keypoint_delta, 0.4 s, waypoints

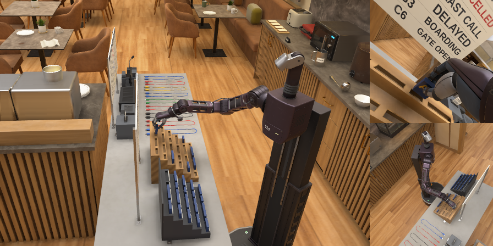R -121 1115 1681, -34 94 -4, -93 -34 -10, 8, tips 12 27 104, 20 49 106, 5 48 105, -8 34 52, -17 33 47. Base. Camera 1379, 2 54 84, 100 -4 0

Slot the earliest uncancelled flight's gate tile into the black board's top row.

R534475424493497499509503500t501509498i500496498m500496498r500500498l500500497 B500501500
